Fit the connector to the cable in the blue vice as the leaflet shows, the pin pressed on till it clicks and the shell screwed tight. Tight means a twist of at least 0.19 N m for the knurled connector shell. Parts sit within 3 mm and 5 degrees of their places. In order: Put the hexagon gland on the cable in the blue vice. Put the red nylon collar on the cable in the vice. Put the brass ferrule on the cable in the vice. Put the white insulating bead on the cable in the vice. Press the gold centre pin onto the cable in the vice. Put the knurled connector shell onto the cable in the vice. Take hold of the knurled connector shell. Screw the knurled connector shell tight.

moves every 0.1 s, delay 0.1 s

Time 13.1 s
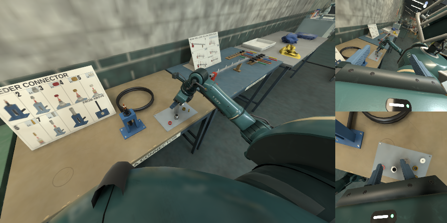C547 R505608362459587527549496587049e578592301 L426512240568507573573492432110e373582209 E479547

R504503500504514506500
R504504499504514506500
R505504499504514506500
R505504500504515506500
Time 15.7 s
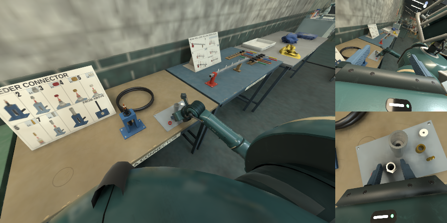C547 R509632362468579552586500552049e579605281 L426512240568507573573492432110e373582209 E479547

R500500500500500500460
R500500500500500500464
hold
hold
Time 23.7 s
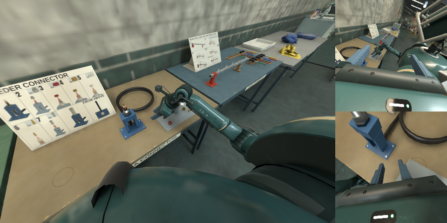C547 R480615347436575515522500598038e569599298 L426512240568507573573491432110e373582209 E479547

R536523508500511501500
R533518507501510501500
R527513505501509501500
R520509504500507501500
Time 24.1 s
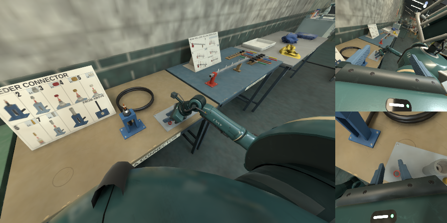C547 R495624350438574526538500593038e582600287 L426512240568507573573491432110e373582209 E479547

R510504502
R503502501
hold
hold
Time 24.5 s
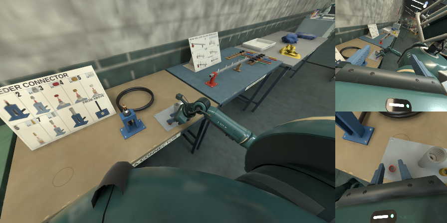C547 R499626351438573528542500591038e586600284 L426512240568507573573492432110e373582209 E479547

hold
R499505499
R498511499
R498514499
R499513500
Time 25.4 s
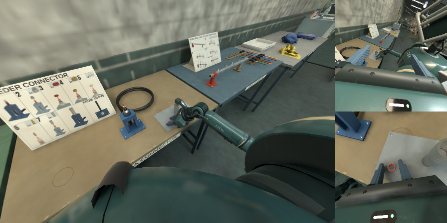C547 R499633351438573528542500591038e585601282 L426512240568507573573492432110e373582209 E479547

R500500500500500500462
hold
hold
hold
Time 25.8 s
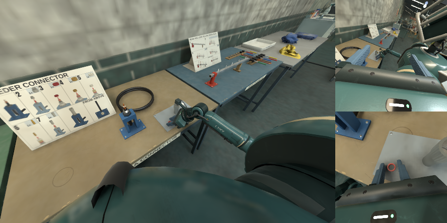C547 R499633351438573528542500591029e585602282 L426512240568507573573492432110e373582209 E479547

hold
hold
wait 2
R500491500
R500480500500499500500
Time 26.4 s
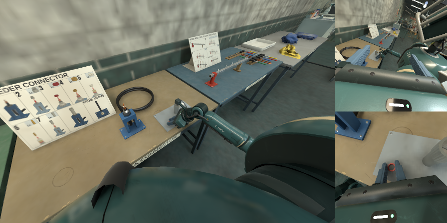C547 R499633351438573528542500591021e585602282 L426512240568507573573492432110e373582209 E479547

R499467500500496500500
R496457499500493500500
R488453497500491500500e492490523
R478453495500490500500e483493527
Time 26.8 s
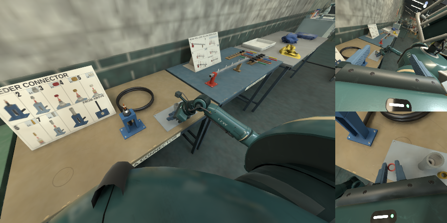C547 R498620351437573525537500593021e586598287 L426512240568507573573492432110e373582209 E479547

R470456493500491500500
R465460493500492500500
R462462493500491500500
R461464492500491500500
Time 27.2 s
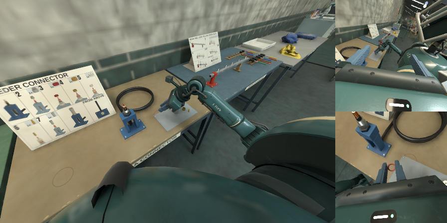C547 R486600348434573516524500597021e576594300 L426512240568507573573491432110e373582209 E479547

R460469492500492500500
R459474492500492501500
R460481492500492501500
R462488493500493500500e464492510
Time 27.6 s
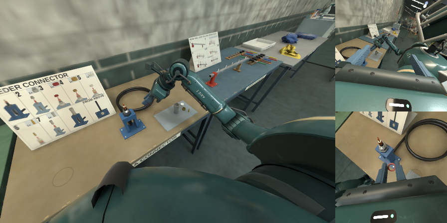C547 R468586345432573507511500599021e559589312 L426512240568507573573492432110e373582209 E479547

R468494494500494500500e470495506
R476497495500496500500e479496503
R487498497
hold
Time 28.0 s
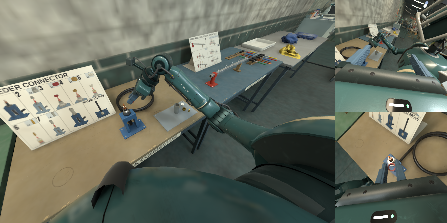C547 R454583342432573501501500600021e546586315 L426512240568507573573491432110e373582209 E479547

hold
hold
hold
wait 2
R491501500
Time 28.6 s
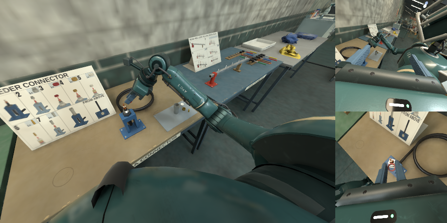C547 R453583342432573501501500600021e545586315 L426512240568507573573491432110e373582209 E479547

R482503499
R481508498
R486514499499500501500
R493518500
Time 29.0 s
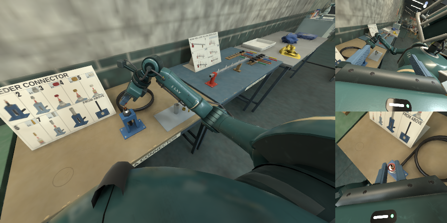C547 R446585342432573501501500600021e541585315 L426513240568507573573491432110e374582209 E479547

R498518500500500500500
R500514500
R501509500
R501507500
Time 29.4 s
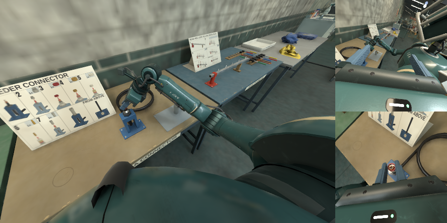C547 R445592342432573500501501600021e541588313 L426512240568507573573492432110e373582209 E479547

R500506500
R500505500
hold
hold
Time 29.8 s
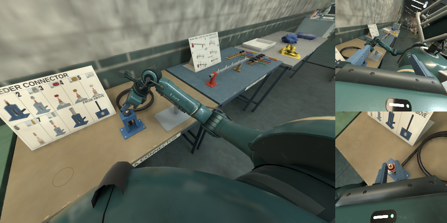C547 R445594342432573500501501600021e542589312 L426512240568507573573492432110e373582209 E479547

R500502500
R500504500
hold
hold
hold
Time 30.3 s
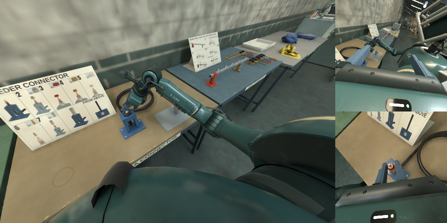C547 R445595342431573500501501600021e542589312 L426513240568507573573492432110e373582209 E479547

R500503500500500500517
hold
hold
hold
hold
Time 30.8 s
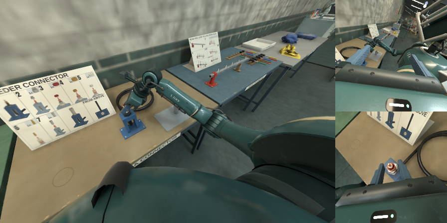C547 R445595342431573500501501600038e543590312 L426512240568507573573491432110e373582209 E479547

R500499500
hold
hold
hold
R506494500
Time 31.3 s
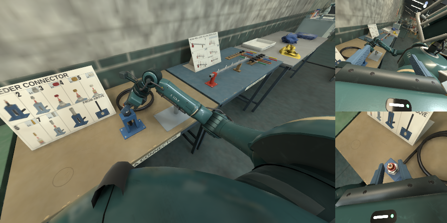C547 R445595342431573500501501600038e542590312 L426512240568507573573492432110e373582209 E479547

R513487501
R521483503e511497503
R527484506500501500500
R535493513500504500500
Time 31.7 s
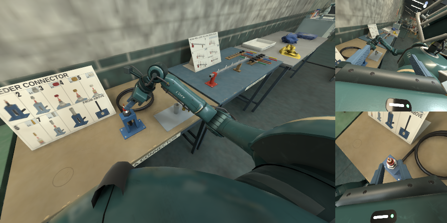C547 R452589342431573501501501600038e546589313 L426512240568507573573492432110e373582209 E479547

R541501520500507500500
R543505524500507501500
R544507525500507501500e532504491
R544508525500508500500
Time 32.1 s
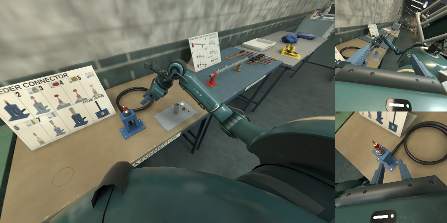C547 R470589351431572508511500599038e559589312 L426512240568507573573492432110e373582209 E479547

R544508525500508500500
R544507525500508501500
R545508525500508501500
R545508525501507500500e524498488
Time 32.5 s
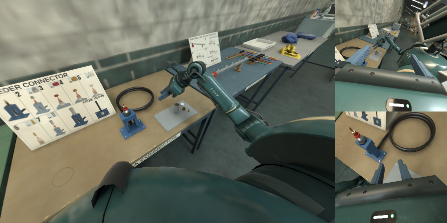C547 R490593362432571516523501597038e573589307 L426512240568507573573492432110e373582209 E479547

R544508525501507500500e521498489
R544510524500508500500e520497489
R543512524500509501500e519498489
R537519521500509501500e515501488
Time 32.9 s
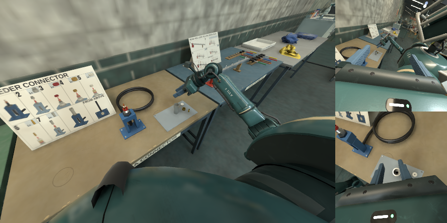C547 R510597372434571524534500594038e583588302 L426512240568507573573491432110e373582209 E479547

R529527516500508500500e510505487
R519532511501507500500
R511535507501507500500
R506537504500507501500
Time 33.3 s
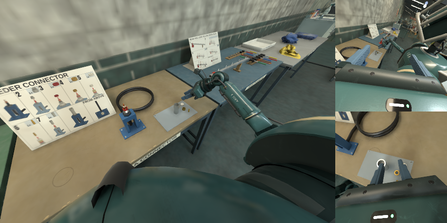C547 R521609379436570532545500589038e588590296 L426512240568507573573492432110e373582209 E479547

R503536502500506501500
R501531501501505500500
R501523501501504500500
R501512500500502500500
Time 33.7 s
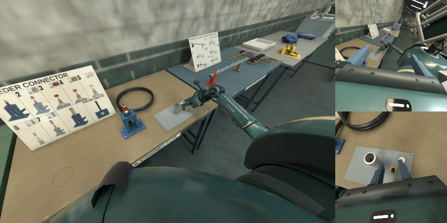C547 R523623380439569538553500585038e587594291 L426512240568507573573492432110e373582209 E479547

hold
R499500500
hold
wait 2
R500505500
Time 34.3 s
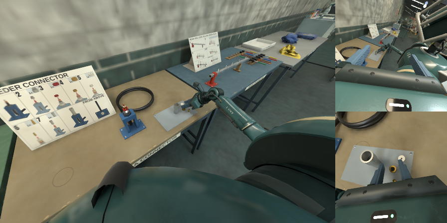C547 R523625380439569539553500584038e586595290 L426512240568507573573492432110e373582209 E479547

R499511500
R499514499
R500513499e495506497
R500511500
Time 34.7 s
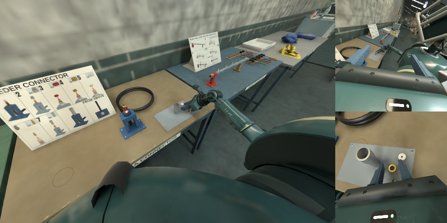C547 R522630380439569539553500585038e586596289 L426512240568507573573491432110e373582209 E479547

R500508500
R500504500
hold
hold
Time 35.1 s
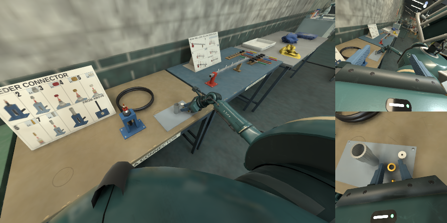C547 R522633380439569539553500585038e584598289 L426512240568507573573491432110e373582209 E479547

R500500500500500500462
hold
hold
hold
hold
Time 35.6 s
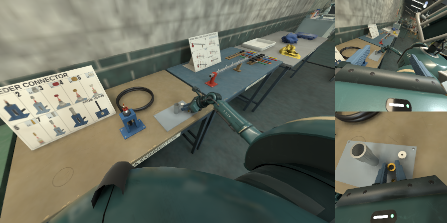C547 R522633380439569539553500585022e584598289 L426512240568507573573492432110e373582209 E479547

hold
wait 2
R500492500
R500482500500499500500
R500471500500496500500
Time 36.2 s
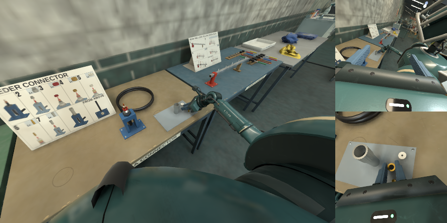C547 R522630379439569538553500585021e584598289 L426512240568507573573491432110e373582209 E479547

R497463498500494500500
R489459494500492500500
R478461488500491500500
R469467483500491500500e491496512
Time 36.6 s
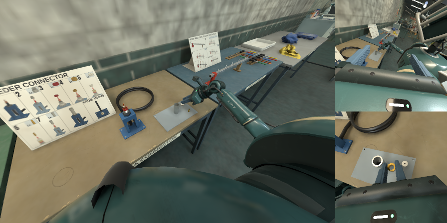C547 R519614378436569532545500589021e587593293 L426512240568507573573492432110e373582209 E479547

R463472480500492500500e487500511
R460476478500492500500e485500512
R460477478500492500500e483500513
R460478478500492501500
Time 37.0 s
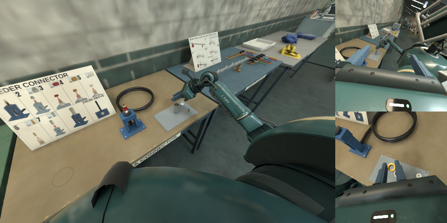C547 R502602369432570524533499594021e582592299 L426512240568507573573492432110e373582209 E479547

R460478478500492501500
R460478478500492500500
R460478479500492500500
R460479478499492500500
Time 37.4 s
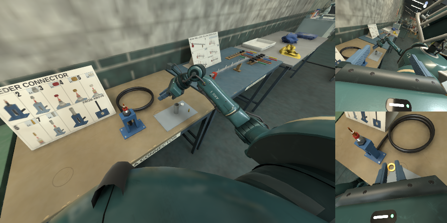C547 R484592359430569516522500598021e573591305 L426512240568507573573491432110e373582209 E479547

R460481478499493500500e469497513
R462484479500493501500e469498510
R464488480500493501500e471497508
R466491481500493500500
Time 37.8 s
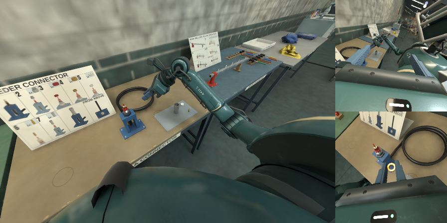C547 R467585350428569507510500599021e560589311 L426512240568507573573492432110e373582209 E479547

R468493482500494500500
R474496486500495500500
R481498490500496500500
R490499494
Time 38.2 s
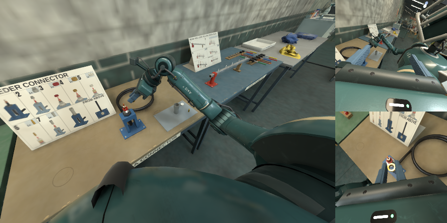C547 R454582343428570501502500600021e549587314 L426512240568507573573492432110e373582209 E479547

hold
hold
R500500500
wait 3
R492500499
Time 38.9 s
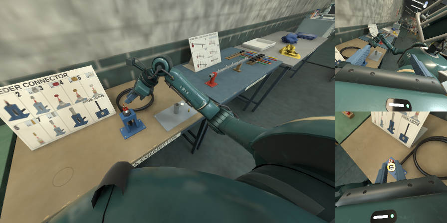C547 R452582342428569500501500600021e547587314 L426512240568507573573491432110e373582209 E479547

R484502499
R482506498
R484509499500500501500
R491511499
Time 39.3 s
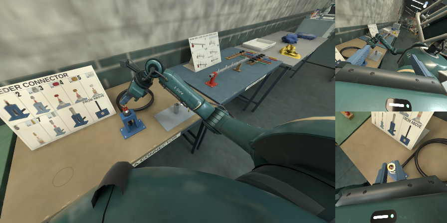C547 R446584342428569500501501600021e543586315 L426512240568507573573491432110e373582209 E479547

R498512500
R500510500
R500507500
R500506500
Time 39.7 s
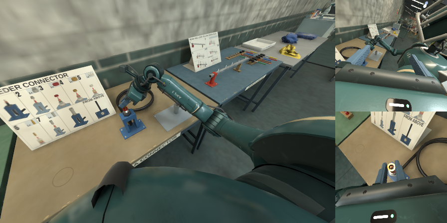C547 R445588342427569500501501600021e543588313 L426512240568507573573492432110e373582209 E479547

R500505500
R500505500
hold
hold
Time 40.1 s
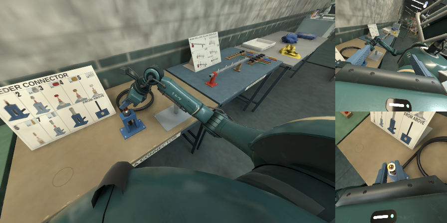C547 R445590342428569500501501600021e543589312 L426512240568507573573492432110e373582209 E479547

hold
R500502500
R500504500
R500505500e498504496
R500504500
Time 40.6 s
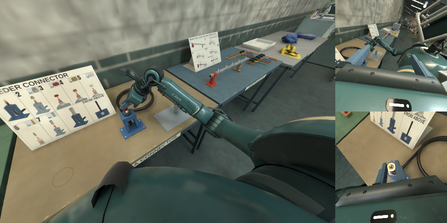C547 R445592342428569500501501600021e543590312 L426512240568507573573492432110e373582209 E479547

R500502500
hold
hold
R500503500499500499517
hold
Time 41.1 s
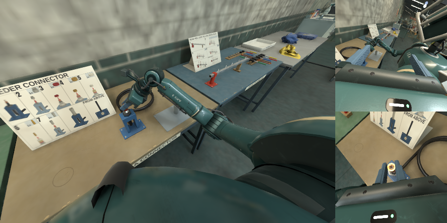C547 R445592342427569500501500600021e543591311 L426513240568507573573492432110e373582209 E479547

hold
hold
R500499500
hold
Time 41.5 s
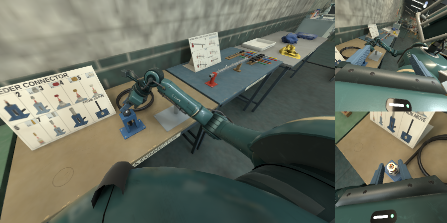C547 R445593342428569500501501600038e543591311 L426512240568507573573491432110e373582209 E479547

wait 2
R507493500
R515487501
R523485505500501500500
R530487510500503500500
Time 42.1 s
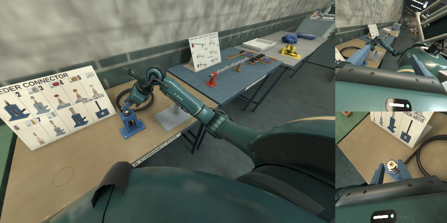C547 R448590342428569500501501600038e545590312 L426512240568507573573491432110e374582209 E479547

R536497518500505500500
R540508526500507501500
R541513530500508501500e530506491
R542514532501508500500e527505490
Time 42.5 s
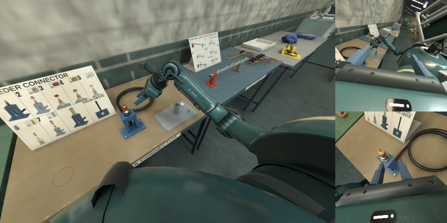C547 R463588349427569505508501600038e557590311 L426512240568507573573492432110e373582209 E479547

R542514532501509500500
R542514531500509500500
R542515531500508500500
R542514531500508500500
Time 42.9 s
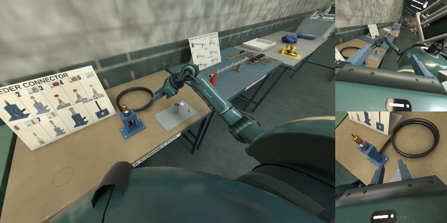C547 R482594363429568515521500598038e569591307 L426512240568507573573492432110e373582209 E479547

R542514532500509500500
R542515531500509500500
R541517531501509500500e512501493
R539520529501509500500e508502493
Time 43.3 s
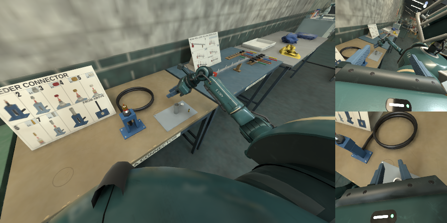C547 R501601376431568524534501594038e578589304 L426512240568507573573492432110e373582209 E479547

R533525524500509500500
R527529520500508500500
R519533515501507500500
R513535510501507500500
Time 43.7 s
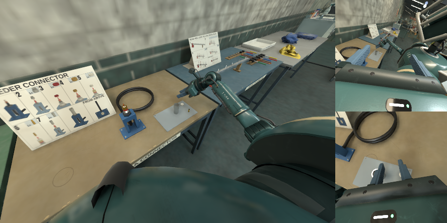C547 R516611387434568533545500589038e580590301 L426512240568507573573492432110e373582209 E479547

R509531507500506500500
R506523505500504500500
R503512502501502500500
R501504500
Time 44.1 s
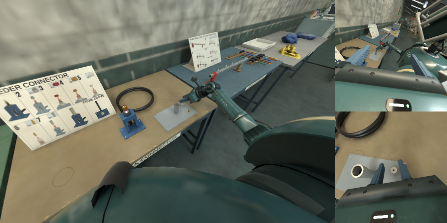C547 R521624391437567539553500585038e580594298 L426512240568507573573492432110e373582209 E479547

R500500500500501500500
hold
hold
R499505500
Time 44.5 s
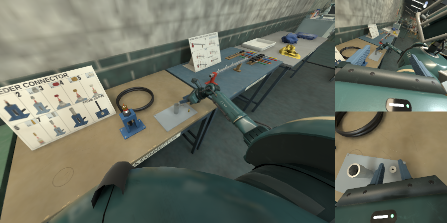C547 R521625391437567540554500584038e580594298 L426512240568507573573491432110e373582209 E479547

R499511500
R500513499
R501512500
R500511500
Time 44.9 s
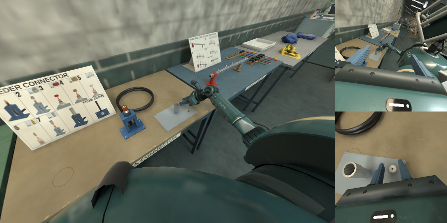C547 R521629391437567540554500584038e579595297 L426512240568507573573491432110e373582209 E479547

R500509500
hold
hold
R500500500500500500462
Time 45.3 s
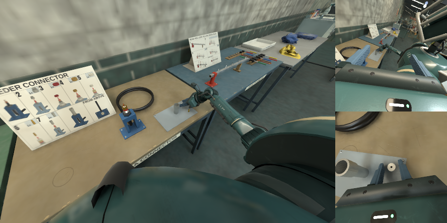C547 R521633391437567540554500584038e578596297 L426512240568507573573492432110e373582209 E479547

hold
hold
hold
hold
